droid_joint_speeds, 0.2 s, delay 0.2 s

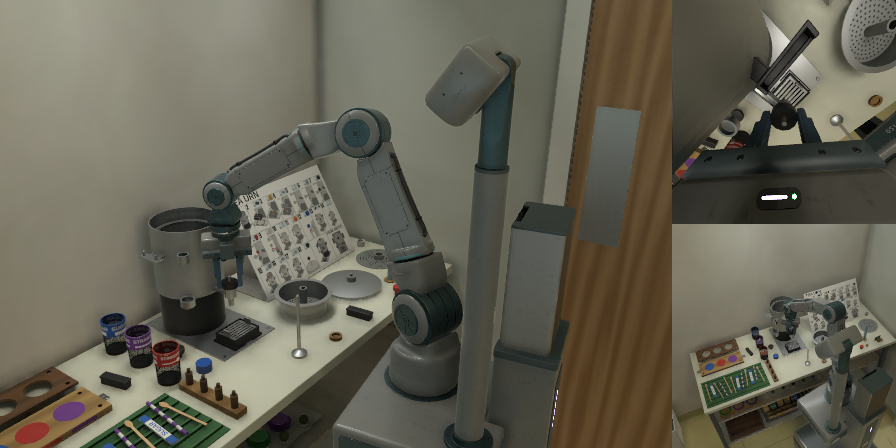R joints 26 23 34 102 -15 59 66, 541 3 154, 0 0 -100, -80 -60 0, 37. Torso joints 420. Base. Camera -272 1098 842, 41 -83 -38, -90 -44 -1

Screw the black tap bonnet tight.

[0.26, 0.05, 0.32, 0.01, -0.13, 0.04, -0.80, 0.57, -0.004, 0.000, 0.000, 0.00]
